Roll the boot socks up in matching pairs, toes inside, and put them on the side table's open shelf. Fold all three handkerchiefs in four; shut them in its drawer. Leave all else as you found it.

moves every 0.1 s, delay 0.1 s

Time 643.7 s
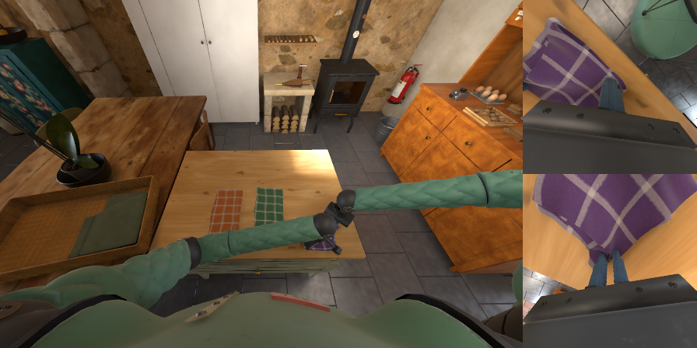C550 R585706339500600500425500566012e676574297 L555706314500600500413500451000e432671295 E500550

R499486499500502500503e504503491 L498487500500499500500
R498482501500503499500 L494483501500497500500
R496481501500504499503 L492481503500495500500
R496480501500505500500 L490481505500494500500
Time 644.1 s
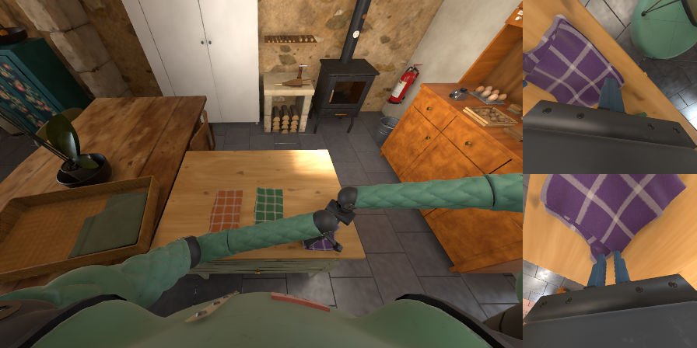C550 R584700339500600500428500569018e677574294 L553700315500600500415500447000e431671296 E500550

R497481501500506500500 L490482505500494500500
R497483501500506500500 L491484504500495500500e498497506
R496486501500505500500 L492487503500496500500e497494511
R497490500500503499500 L495490502500497500500e497492514
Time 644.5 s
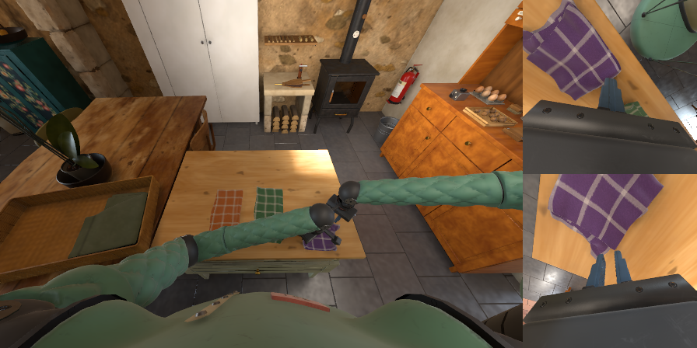C550 R584694340500600500433500575018e679572292 L550694317500600500419500441000e430670296 E500550

R498494500500502499503 L496494501500498500500e498492513
L497497500e500495509
R499498499 Le502498504
hold
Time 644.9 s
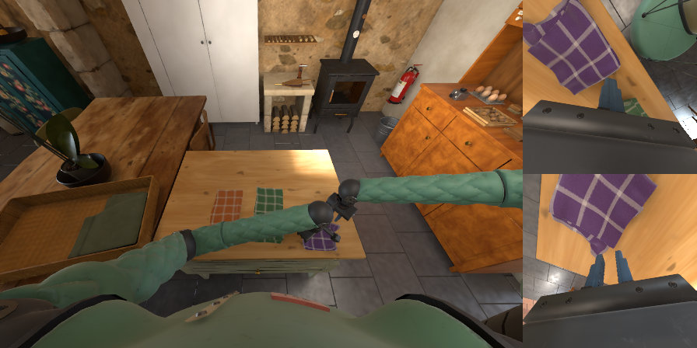C551 R583692340501600500435500576021e679571292 L549692317500600500421500439000e428667301 E500550

L500498499
hold
hold
hold
Le500495509
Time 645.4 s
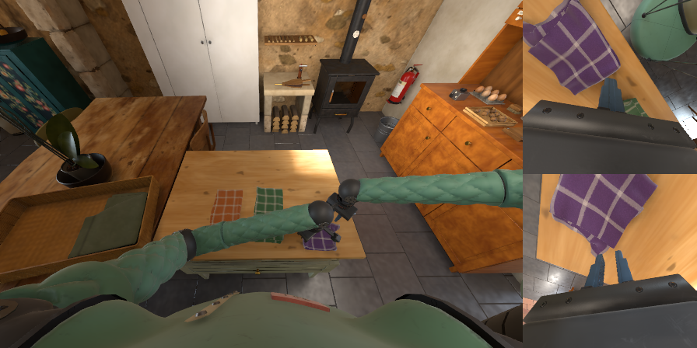C550 R583692340501600500435500576021e679571292 L549692317500600500420500439000e428667301 E500550

Le497486521
Le495480529
Le495477532
Le496476532
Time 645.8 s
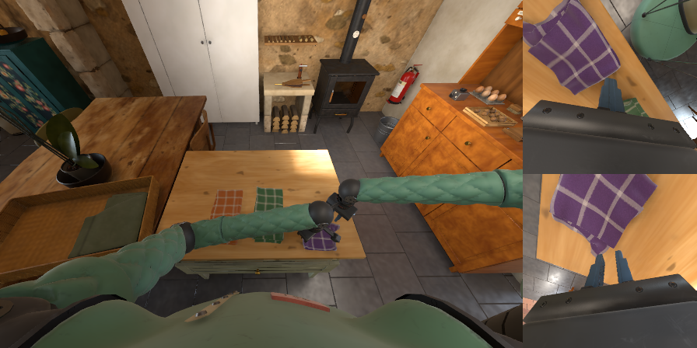C550 R583692340501600500435500576021e679571292 L549692317500600501420500439000e425660311 E500550

Le497474532
Le498473531
Le499473530
Le500472530
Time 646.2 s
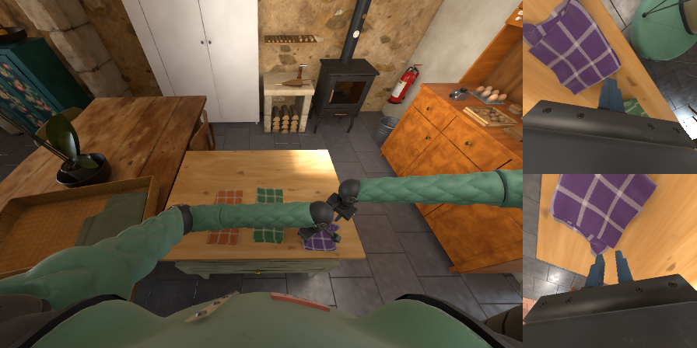C551 R583692340501600500435500576021e679571292 L549692317500600501420500439000e424652321 E500550

Le502471529
Le503470528
Le504469527
Le505469525
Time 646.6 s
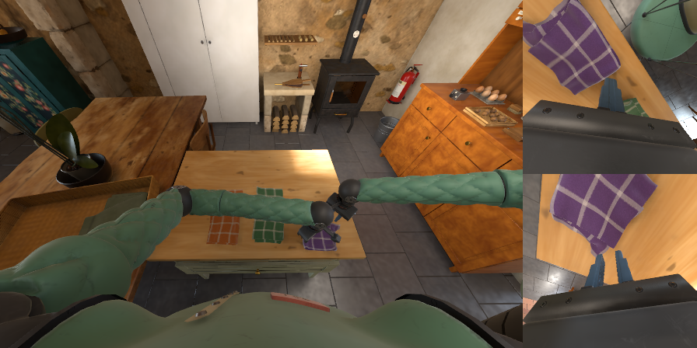C551 R583692340501600500435500576021e679571292 L549692317500600501420500439000e424640333 E500550

Le506468525
Le508467524
Le508469522
hold
